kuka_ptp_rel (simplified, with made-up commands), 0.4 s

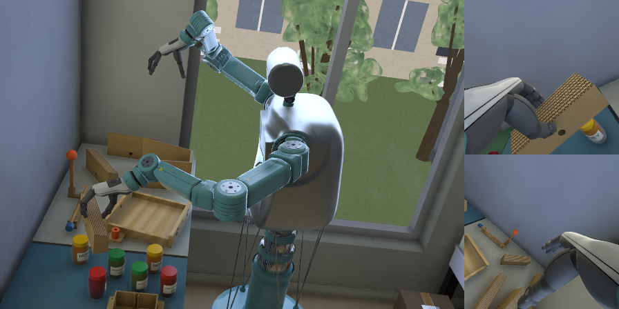R joints 115 30 -58 94 74 -112 56, 507 -157 1270, 0 0 -100, 100 0 0, 96, tips 15 -12 123, 21 106 124, 4 106 125. L joints 88 54 -86 95 30 -66 77, 652 361 989, 30 13 -95, -87 -37 -32, 41, tips 16 -19 124, 21 -75 125, 4 -75 125. Torso joints 291. Base. Camera 393 1686 1941, -8 -88 -46, -99 2 14

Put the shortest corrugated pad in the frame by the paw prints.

R: PTP_REL {A1 0.02, A2 -0.12, A3 -0.05, A4 -0.10, A5 -0.04, A6 0.01, A7 0.00}
L: PTP_REL {A1 -0.07, A2 0.08, A3 0.00, A4 -0.09, A5 0.01, A6 0.19, A7 -0.04}
L: GRIP(26.7)
SET_base({forward -17.7, left -7.4, turn_left 12.63})
